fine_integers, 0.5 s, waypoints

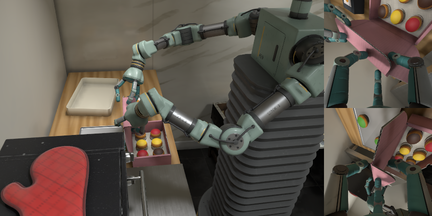R 651 -114 215, 36 57 -74, -91 38 -14, 54, tips 0 -35 147, 31 17 147, -30 17 146. L 653 45 216, 34 -58 -74, -61 46 -64, 54, tips 0 35 147, 32 -17 147, -30 -18 147. Base. Camera 666 939 870, -14 -82 -55, -99 15 3
65133,-11405,21544,-14013,19883,3700,5378,0,-3496,14684,3103,1720,14719,-2954,1729,14638,65333,4531,21561,-11561,26079,-11014,5437,0,3512,14656,3154,-1672,14672,-3000,-1752,14672,0,0,0

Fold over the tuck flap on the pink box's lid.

65548,-12224,21534,-12007,21970,4109,5207,0,-3504,14682,3145,1669,14713,-2658,1631,14555,65722,5367,21331,-14845,25342,-10469,5077,0,3538,14662,2554,-1372,14573,-3029,-1761,14678,-3,16,-5
